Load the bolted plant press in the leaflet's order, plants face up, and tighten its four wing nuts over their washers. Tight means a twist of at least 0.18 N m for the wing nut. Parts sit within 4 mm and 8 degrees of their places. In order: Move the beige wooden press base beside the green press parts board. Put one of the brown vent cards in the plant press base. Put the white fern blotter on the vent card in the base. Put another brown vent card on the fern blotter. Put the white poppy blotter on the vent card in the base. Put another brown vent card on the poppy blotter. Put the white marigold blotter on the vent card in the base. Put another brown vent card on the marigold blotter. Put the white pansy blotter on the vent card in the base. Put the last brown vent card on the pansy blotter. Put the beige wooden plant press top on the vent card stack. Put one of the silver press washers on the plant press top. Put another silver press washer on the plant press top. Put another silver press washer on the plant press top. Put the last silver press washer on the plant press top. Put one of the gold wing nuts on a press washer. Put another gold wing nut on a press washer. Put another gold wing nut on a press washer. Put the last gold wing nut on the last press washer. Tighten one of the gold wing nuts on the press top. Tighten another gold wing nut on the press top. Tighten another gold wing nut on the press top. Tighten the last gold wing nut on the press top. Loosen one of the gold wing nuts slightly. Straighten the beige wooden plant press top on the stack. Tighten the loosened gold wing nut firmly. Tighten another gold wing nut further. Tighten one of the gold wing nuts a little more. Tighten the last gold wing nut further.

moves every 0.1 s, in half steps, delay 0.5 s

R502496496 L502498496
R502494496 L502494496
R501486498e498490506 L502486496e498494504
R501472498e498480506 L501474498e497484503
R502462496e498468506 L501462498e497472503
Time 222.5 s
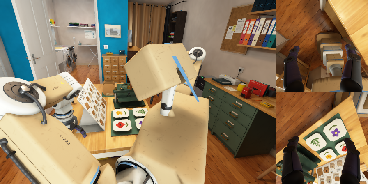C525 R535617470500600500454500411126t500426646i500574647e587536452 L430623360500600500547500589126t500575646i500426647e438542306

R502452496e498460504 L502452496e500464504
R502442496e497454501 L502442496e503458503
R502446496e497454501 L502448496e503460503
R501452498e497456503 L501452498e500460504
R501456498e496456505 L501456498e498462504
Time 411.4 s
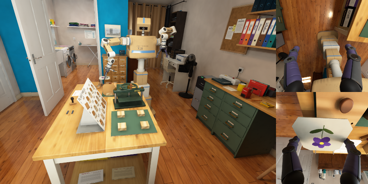C525 R396643651463593494517500401125t500428647i500570647e398543687 L575575684500600500406500467126t500575646i500426647e610499728

B498476501
B498482501
B499488501
hold
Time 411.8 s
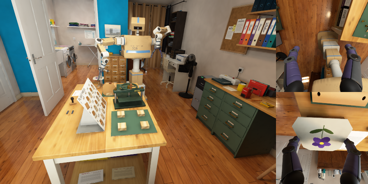C525 R380643646463593493518500402125t500428647i500570647e381543682 L559575680500600500406500466126t500575646i500426647e592499724

hold
hold
R498502499
R493510497
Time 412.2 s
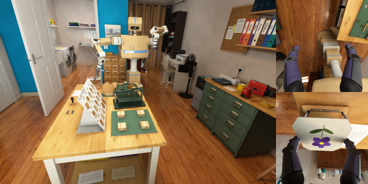C525 R371643644463593493518500402125t500428647i500570647e371543679 L550575678500600500406500466126t500575646i500426647e583499722

R490518494502500501500
R490522492
R494524493
R496524498499500502500
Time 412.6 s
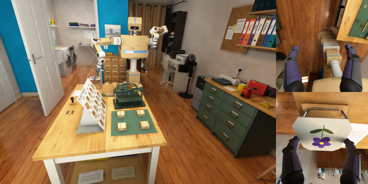C525 R371643644463593493518500402125t500428647i500570647e370543678 L550575678500600500406500466126t500575646i500426647e581499722

R500530500
R501536503
R501536503
R501532503t500510503i500488503
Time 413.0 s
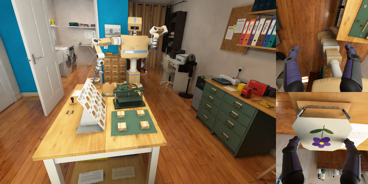C525 R369647642463593494518501402125t500428647i500570647e372544677 L549575678500600500406500466126t500575646i500426647e581499721

R501518503t500503501i500496501
R501506503t500499500i500501500
Rt500497499i500503500
R501494503t500495498i500504499
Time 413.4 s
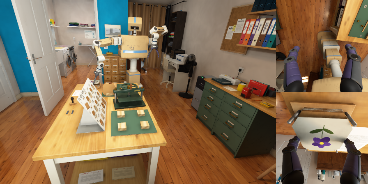C525 R369655641462592495518501402125t500428647i500570647e375548675 L550575678500600500406500466126t500575646i500426647e581499721

R504486502t500491495i500508496
R506474496497504497500t500494497i500507497
R519458480491514485500
R534448464482526475500
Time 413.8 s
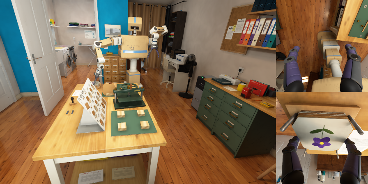C525 R369659641462592494518501402126t500427646i500572646e376551674 L550575678500600500406500466126t500575646i500426647e581499721

R550448451475536466500
R559456446469542459500
R561468447468544457500
R562474450467544454500
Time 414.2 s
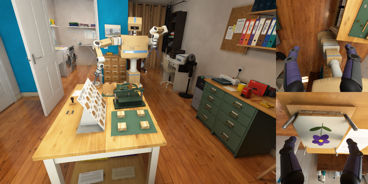C525 R369656640464593494516499401126t500419642i500580643e375550674 L550575678500600500406500466126t500575646i500426647e581499721

R565480453467544454500
R566484456465546453500
R566488456465546453500
R566492456465546453500
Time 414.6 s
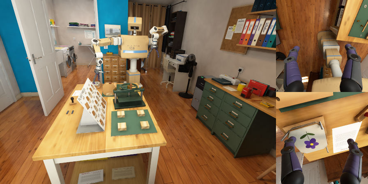C525 R382646628488597481483479404126t500419642i500581643e369545680 L550575678500600500406500466126t500575646i500426647e581499721

R566494454465546453500
R568496455465546453500
R568500455466544456500
R571502453467540458500e528566490
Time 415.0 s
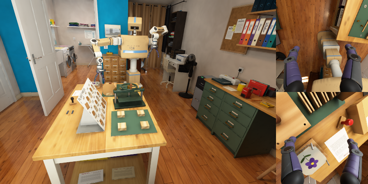C525 R395643617508591459446470422126t500419642i500581643e365546684 L550575678500600500406500466126t500575646i500426647e581499721

R570506451468540461500e536590495
R565510453470540462500e548602498
R553510455474534468500e554590496
R543510464479524476500e554572496
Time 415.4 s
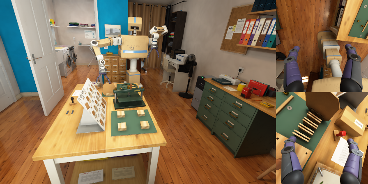C525 R409642607517575436416477450126t500419642i500581643e367552683 L550575678500600500406500466126t500575646i500426647e581499721

R530508475486516486500e545554497
R518506488492510493500e530536500
R508502497
hold
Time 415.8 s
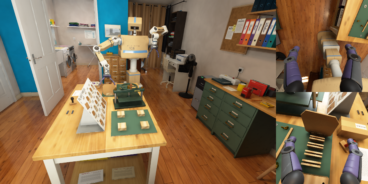C525 R421644596516557419403494477126t500419642i500581643e375569682 L550575678500600500406500466126t500575646i500426647e581499721

R501496503498500499500
hold
hold
R502506490
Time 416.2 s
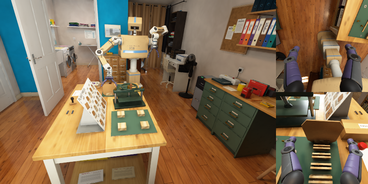C525 R425645591513551415401500485126t500419642i500581643e380575682 L550575678500600500406500466126t500575646i500426647e581499721

R504516476498500499500e531528498
R505524466e544538499
R504526465e549538496
R504520469e546528493
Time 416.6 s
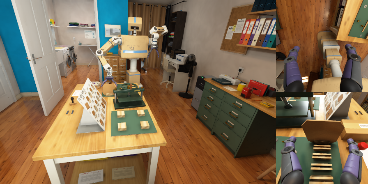C525 R425645591513550414401500485126t500419642i500581643e381576683 L550575678500600500406500466126t500575646i500426647e581499721

R504514480t500508504i500492504e537520494
R504504491t500511504i500495502e523514496
Rt500506502i500491503e513508501
R501496503t500500501i500495501
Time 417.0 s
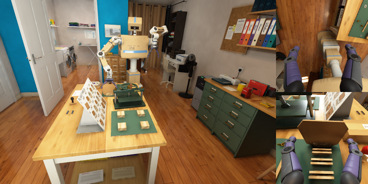C525 R426649586513549414401501485126t500419642i500581643e386581682 L550575678500600500406500466126t500575646i500426647e581499721

Rt500505500i500495501
Rt500501500i500494502
Rt500504501i500487504
Rt500507503i500481506
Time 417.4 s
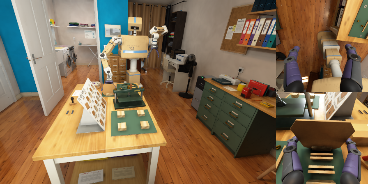C525 R427653581513549414401501485126t500428646i500575646e392585682 L550575678500600500406500466126t500575646i500426647e581499721

Rt500509503i500484504
Rt500514505i500482502
Rt500515505i500483502
Rt500514505
